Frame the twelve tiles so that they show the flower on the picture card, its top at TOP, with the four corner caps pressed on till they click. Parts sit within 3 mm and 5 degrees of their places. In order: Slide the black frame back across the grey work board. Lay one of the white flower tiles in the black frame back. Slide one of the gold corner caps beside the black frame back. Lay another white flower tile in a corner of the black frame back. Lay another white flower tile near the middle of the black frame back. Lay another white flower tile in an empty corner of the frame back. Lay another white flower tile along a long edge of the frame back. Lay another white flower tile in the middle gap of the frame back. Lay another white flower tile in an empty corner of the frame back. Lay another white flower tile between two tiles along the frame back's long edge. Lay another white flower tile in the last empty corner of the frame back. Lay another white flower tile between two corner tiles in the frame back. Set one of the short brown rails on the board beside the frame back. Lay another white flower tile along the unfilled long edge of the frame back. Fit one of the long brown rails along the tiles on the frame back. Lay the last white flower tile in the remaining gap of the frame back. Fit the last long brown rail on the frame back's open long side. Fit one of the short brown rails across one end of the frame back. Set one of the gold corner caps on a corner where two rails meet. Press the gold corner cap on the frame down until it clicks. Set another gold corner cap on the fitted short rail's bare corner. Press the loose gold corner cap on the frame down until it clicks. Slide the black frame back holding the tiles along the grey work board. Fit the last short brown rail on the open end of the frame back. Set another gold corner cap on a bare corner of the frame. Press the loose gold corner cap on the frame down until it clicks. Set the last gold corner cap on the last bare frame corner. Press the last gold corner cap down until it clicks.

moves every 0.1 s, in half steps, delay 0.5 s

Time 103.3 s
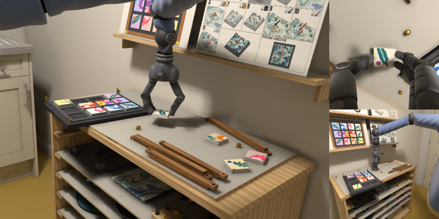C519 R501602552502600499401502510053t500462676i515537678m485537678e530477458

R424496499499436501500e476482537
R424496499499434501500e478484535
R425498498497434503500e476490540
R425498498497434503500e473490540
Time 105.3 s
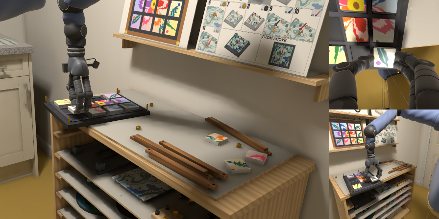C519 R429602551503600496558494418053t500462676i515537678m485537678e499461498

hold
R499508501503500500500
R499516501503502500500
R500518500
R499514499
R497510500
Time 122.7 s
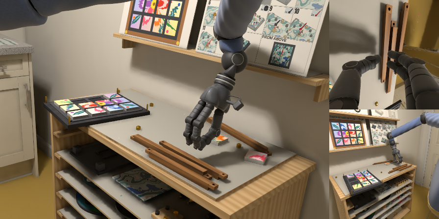C519 R532603486465588468433453442015t500481677i515518678m485518678e539476418

R493508496
hold
hold
Rt500505500i500496500m500497500
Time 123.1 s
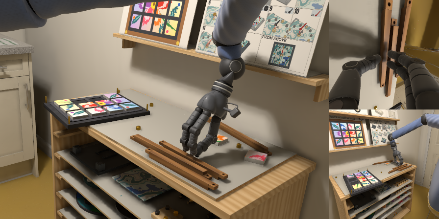C519 R529609483464588469434453442015t500481677i515518678m485518678e540480416

Ri500495500m500496500
R497498500t500506500i500495500
Rt500501500i500494500m500496501
Ri500494499m500496500
Ri500493499m500495500
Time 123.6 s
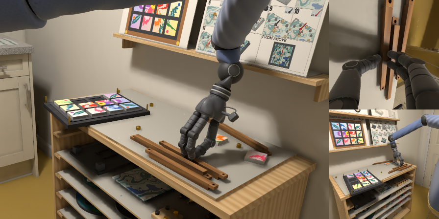C519 R529610483464588470433453442015t500481677i515518678m485518678e540480415

Ri500492499m500494500
hold
Rt500503499i500496499m500498499
Rt500507497i500494497m500496497
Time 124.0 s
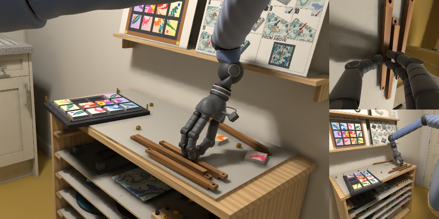C519 R529610483464588469433453442008t500484677i515515679m485514678e540480415

hold
Rt500507498i500493497m500495498
Rt500507498m500493498
Ri500492498
Rt500508497i500492497m500492497
R497498497
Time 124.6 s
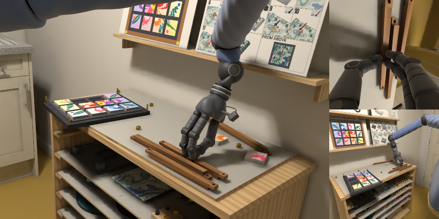C519 R529610483464588469434453442005t500485677i515513679m485512678e540480415

Rt500509496i500491496m500490496
hold
R497498500
hold
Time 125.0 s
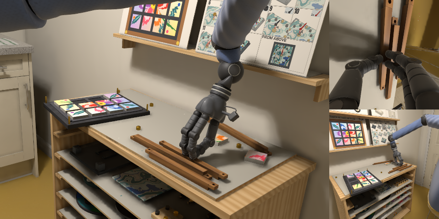C519 R529610483464588469434453442004t500486677i515512679m485512679e540480415

R497496500
hold
hold
R495472506501496499500
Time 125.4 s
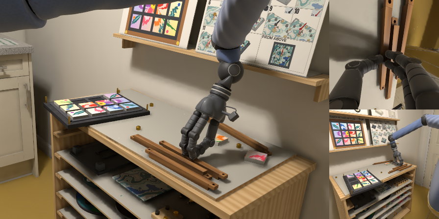C519 R529610483464588469434453442003t500486676i515512679m485512679e540480415

R488448519504490498500e493472510
R473454543508476497500e490466537
R459476566511460494500e488472568
R452490589511448494500e482474598
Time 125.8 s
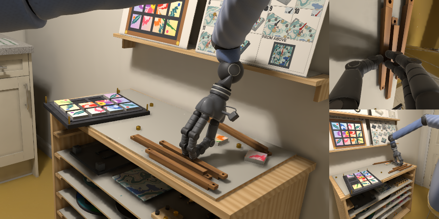C519 R529610483464588469433453442003t500487676i515512679m485512679e540480415

R446496601511442494500e474472615
R442496605510438493500e464472626
R441496606508436494500m500489496e454472633
R442496605505438494500
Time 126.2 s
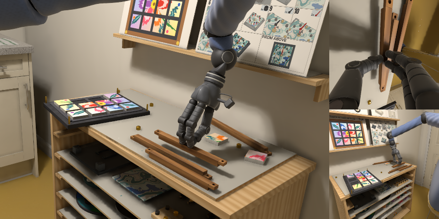C519 R524602492472591469444458428003t500487676i515512679m485512679e538473422

R443496601503440494500
R445496599498440496500e438498626
R448496599494442495500
R448498596491444495500
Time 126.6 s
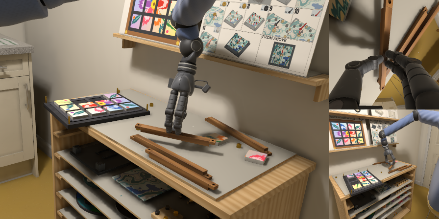C519 R513602515492594466482465408003t500487676i515512679m485512679e530466450

R447498593491444495500
R451500583490450496500
R460504572490458496500
R473518549493472496500
